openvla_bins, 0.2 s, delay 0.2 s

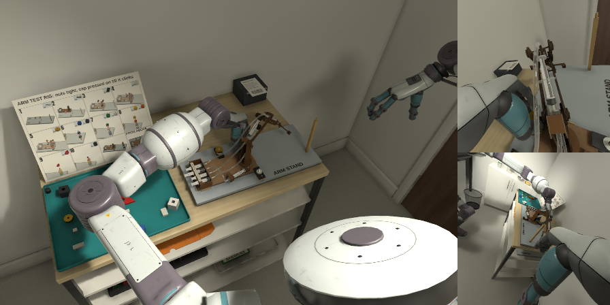R 576 -130 1209, -4 67 74, -100 -2 -4, 119, tips 21 -14 152, 30 130 154, 6 130 155. L 44 -44 1321, 14 71 69, -37 68 -63, 24, tips 24 -33 153, 34 -77 153, 8 -76 153. Base. Camera 1015, 4 -67 -75

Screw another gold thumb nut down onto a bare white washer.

128 128 128 128 128 128 255 128 128 128 128 128 128 128 128 128 129 127 128 128 149 153 0 130 111 122 126 136 125 127 136 124 128 128 128
